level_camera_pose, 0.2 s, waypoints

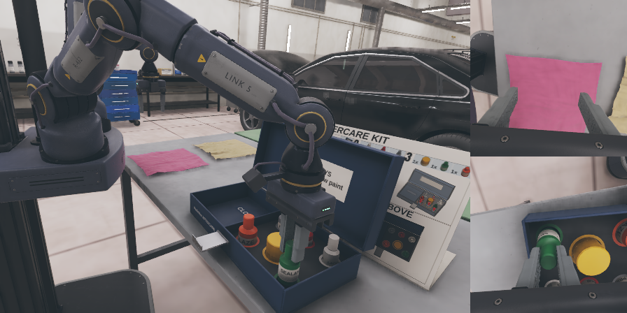R 111 301 405, 0 100 0, -51 0 86, 20. L -343 201 1184, 0 100 0, 82 0 58, 80. Base. Camera 403, 1 32 95, 100 -4 0
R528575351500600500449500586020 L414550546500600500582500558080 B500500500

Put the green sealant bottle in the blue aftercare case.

R528579351500600500449500586000
